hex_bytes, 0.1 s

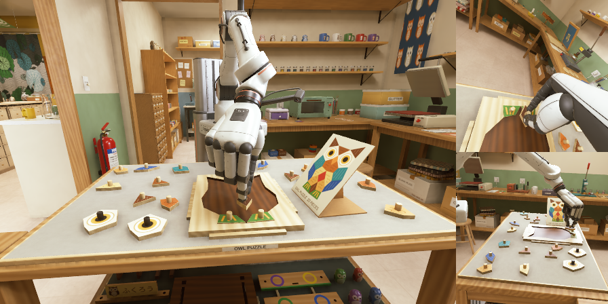R 32 212 430, -2 100 0, -38 0 -92, 0, tips 21 49 177, 23 78 179, 9 63 92, -15 60 81, -31 58 74. Base. Camera 1119, 0 27 96, 100 1 0

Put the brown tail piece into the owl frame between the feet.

8057FF8387F980A7EDFF9800800800800800800800800800800800800800800800800800800
